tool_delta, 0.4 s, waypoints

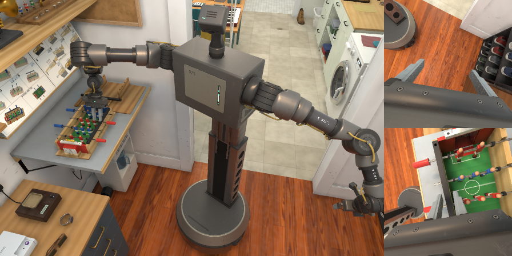R -549 1006 1125, -9 91 -40, -98 -1 19, 26. L 717 1171 655, 13 90 42, 99 -9 -10, 110. Base. Camera 2074, -1 70 72, 100 2 0

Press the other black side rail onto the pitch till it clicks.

R456522459479485522500 L500500501501499500500 B500500500
